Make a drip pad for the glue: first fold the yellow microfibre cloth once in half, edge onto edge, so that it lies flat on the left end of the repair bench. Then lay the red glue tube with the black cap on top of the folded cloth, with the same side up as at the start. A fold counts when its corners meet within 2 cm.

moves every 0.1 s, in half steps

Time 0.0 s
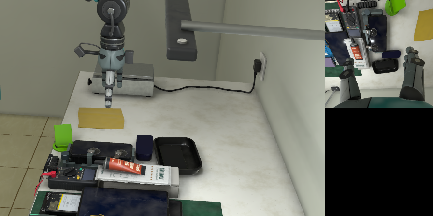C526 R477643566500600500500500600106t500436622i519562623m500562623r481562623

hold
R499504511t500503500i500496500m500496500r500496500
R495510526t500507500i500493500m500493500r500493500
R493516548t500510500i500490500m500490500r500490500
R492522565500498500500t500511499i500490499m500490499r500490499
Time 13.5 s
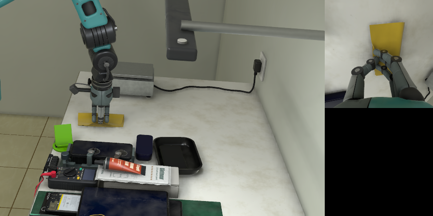C526 R467689618498598521490479597000t500493622i519496622m500507626r481496622

Rt500507497
Rt500503498i500504501m500494497r500505501
Rt500496499i500513502m500502498r500513502
Rt500491499i500517501m500508497r500517501
Rt500490500i500516501m500509498r500516501
hold
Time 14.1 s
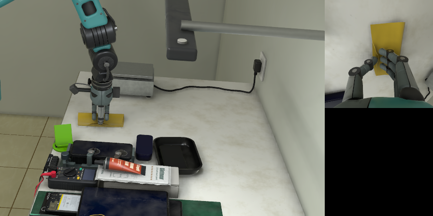C526 R467689618498598521490479597008t500488622i519510623m500511623r481509623

hold
Rt500498500
hold
hold
R499478498t500499500i500501500m500501500r500501500
R502454491498502499500t500495500i500505500m500504500r500505500
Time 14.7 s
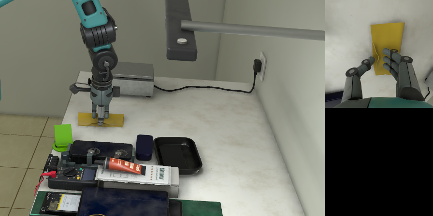C526 R467687618498598521490479597017t500484622i519515623m500516623r481515623

R507434473496502499500t500492500i500508500m500508500r500508500
R510424454496502501500t500489500i500511500m500510500r500511500
R516428433494504500500t500488500i500512500m500512500r500512500
R520440417492506500500t500487500i500512500m500512500r500512500
R520460405490506501500t500487500i500512500m500512500r500512500
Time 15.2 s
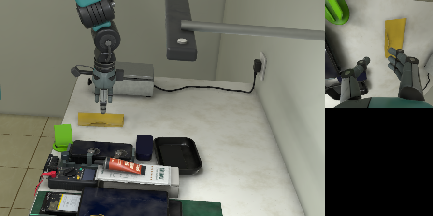C526 R470670604499599516493484598042t500471622i519528624m500528623r481528624

R523476398490506501500t500488500i500511500m500511500r500511500
R524486395489506499500
R523492393489506499500
R523496393490506501500
R525498391490506501500
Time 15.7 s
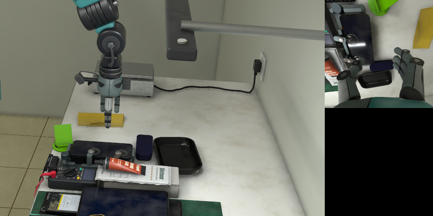C526 R476665575499600507499493600063t500460622i519539624m500539623r481539624

R524498395491504498500
R523498398491504498500
R522500404494504500500
R519504413496502501500
R516506425496502501500
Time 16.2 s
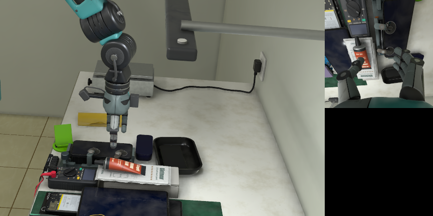C526 R482665549500600501502499600064t500460622i519539624m500539623r481539624

R513506438
R511508453
R508508464
R505506482
hold
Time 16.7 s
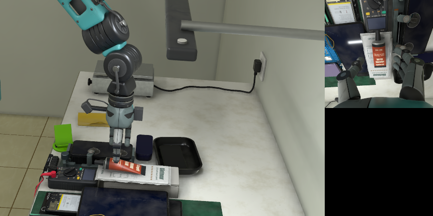C526 R485667537499600500503500600064t500460622i519539624m500539623r481539624

hold
R498512501t500502500i500499500m500499500r500499500
R496526501t500505500i500496500m500496500r500496500
R496536501
R496538501i500496500m500495500r500496500
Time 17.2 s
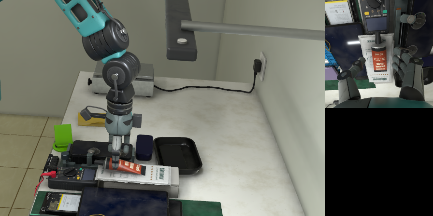C526 R484673537500600500503500600058t500463622i519536624m500536623r481536624

R498534501t500504500i500496500m500495500r500496500
R498528501t500504500i500495500m500495500r500495500
R500516500t500504500m500495500
Rt500505500i500495500m500495500r500495500
Rt500505500i500495500m500495500r500495500
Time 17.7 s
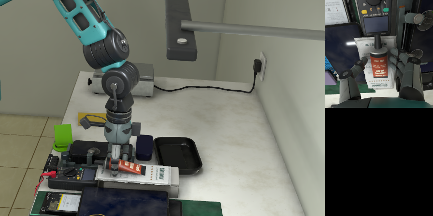C526 R484678537500600500503500600046t500468622i519530624m500529623r481530624

Rt500505500i500495500m500495500r500495500
Rt500505500i500495500m500495500r500494500
Rt500506500i500494500m500494500r500494500
Rt500506500i500494500m500494500r500494500
Rt500506500i500494500m500494500r500494500
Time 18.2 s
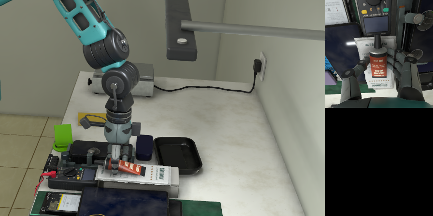C526 R484678537500600500503500600034t500474622i519523624m500523624r481524624

Rt500501499i500494499m500499499r500499499
Ri500497499
Rt500505498m500497499r500497499
R500498500t500510498i500498499m500495499r500495499
R500482500t500512497i500496499m500494499r500494499
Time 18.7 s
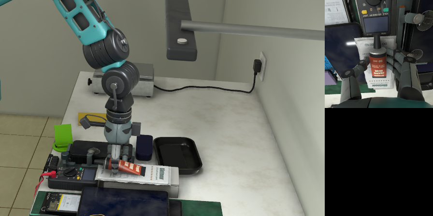C526 R484678537500600500503500600033t500474622i519521623m500522623r481522623

R500464500r500494499
R500454500m500494499
R500454500
R500470500
hold
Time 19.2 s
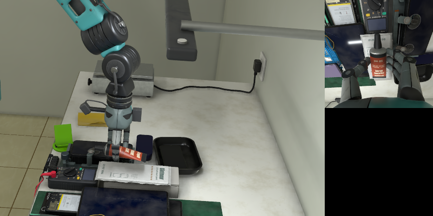C526 R484668537500600500503500600030t500476621i519521623m500521623r481522623

hold
hold
R495496520500498500500
R490494545
R484492569499496498500
R481494587500496500500
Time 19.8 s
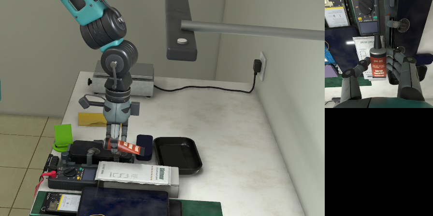C526 R482667545500600500501500600030t500476621i519520623m500521623r481521623

R479494600500494500500
R476498605500494500500
R475498607502494499500
R477500607502492499500
R478500604500492500500
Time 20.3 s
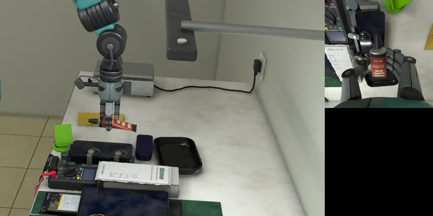C526 R476666573501600500495500600030t500476621i519520623m500521623r481521623

R477500607501492502500
R476502605500492500500
R476506605500492500500
R477514607500494500500
R479526600502496499500
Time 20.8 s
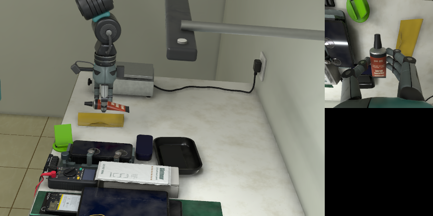C526 R470668601500600499489501599030t500476621i519520623m500521623r481521623

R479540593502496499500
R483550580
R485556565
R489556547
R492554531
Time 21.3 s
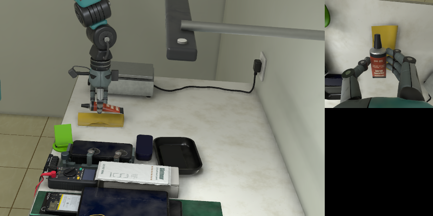C526 R465681621500600500487500599030t500476621i519520623m500521623r481521623

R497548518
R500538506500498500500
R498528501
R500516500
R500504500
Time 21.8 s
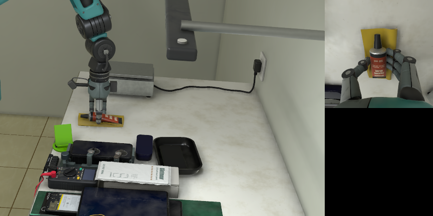C526 R465690624500600500486500599029t500477621i519520623m500521623r481521623

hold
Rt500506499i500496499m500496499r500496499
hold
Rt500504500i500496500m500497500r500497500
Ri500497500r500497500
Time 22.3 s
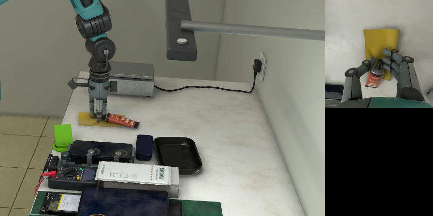C526 R465690624500600500486500599014t500486619i519515622m500515622r481515622

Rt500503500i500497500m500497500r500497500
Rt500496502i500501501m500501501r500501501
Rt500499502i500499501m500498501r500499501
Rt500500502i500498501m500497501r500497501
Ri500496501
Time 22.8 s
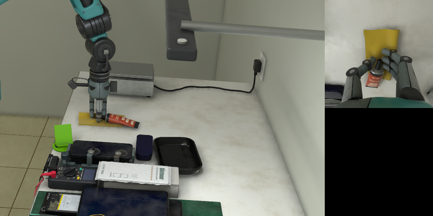C526 R465690624500600500486500599011t500486621i519513623m500513623r481513623

Rt500503501i500496500m500495500r500495500
Rt500504501i500495500m500495500r500495500
Rt500498500i500502500m500502500r500502500
Rt500493500i500507500m500507499r500507500
R500498500t500488499i500511500m500512499r500511500
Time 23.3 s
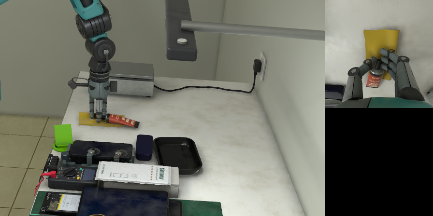C526 R465690624500600500486500599011t500487622i519511623m500512623r481511623

R500496500t500486499i500513500m500513499r500513500
R500492500t500487500i500513500m500512500r500513500
R502480499t500488500i500513500m500511500r500512500
R508466500500502500500t500492500i500509500r500509500
R526466497500510500500
